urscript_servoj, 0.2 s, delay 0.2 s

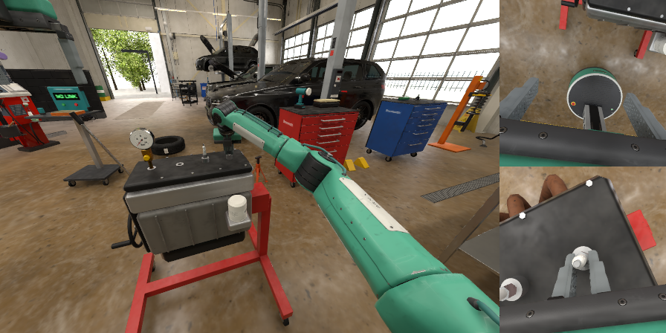R joints 93 15 -68 53 59 -93 48, 845 -164 37, 42 -10 -90, -25 -97 -1, 16. L joints 148 16 -135 50 144 -111 21, 615 236 336, 0 0 -100, 0 -100 0, 110. Torso joints 447. Camera 143 -29 337, 84 -28 -47, -32 -95 0
servoj([1.6264, 0.2638, -1.1905, 0.9309, 1.0276, -1.6153, 0.8296]) # right
rq_move(219) # right
servoj([2.5839, 0.2840, -2.3617, 0.8765, 2.5217, -1.9368, 0.3729]) # left
rq_move(0) # left
set_torso([0.447])

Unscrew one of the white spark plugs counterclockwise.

servoj([1.6001, 0.3495, -1.1180, 0.9484, 1.2478, -1.5087, 0.1476]) # right
rq_move(255) # right
servoj([2.5854, 0.2830, -2.3608, 0.8749, 2.5220, -1.9391, 0.3728]) # left
set_torso([0.446])
